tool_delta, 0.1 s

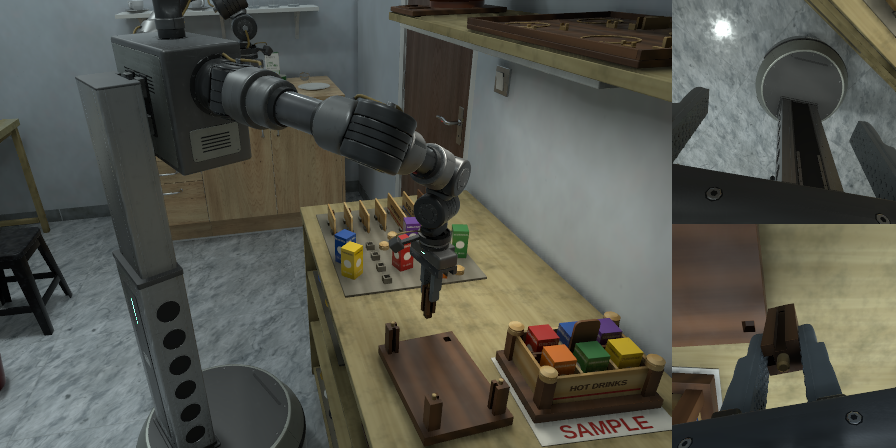R 193 641 912, 0 100 1, -41 -1 91, 23. L -270 349 1547, 0 100 0, 61 0 -79, 110. Base. Camera 770, -1 46 89, 100 2 0

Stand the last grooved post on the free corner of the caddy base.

R483460507501500515477 L500500500 B500500500
